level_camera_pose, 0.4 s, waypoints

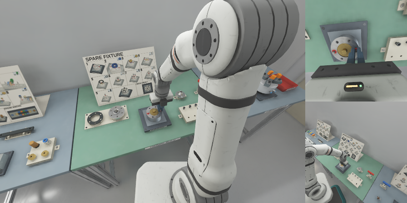R 44 568 430, 0 100 0, 96 0 29, 6. Camera 1489, 0 76 65, 100 0 0
R511642358500600500596500529006

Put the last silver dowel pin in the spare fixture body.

R511642358500600499596500529018
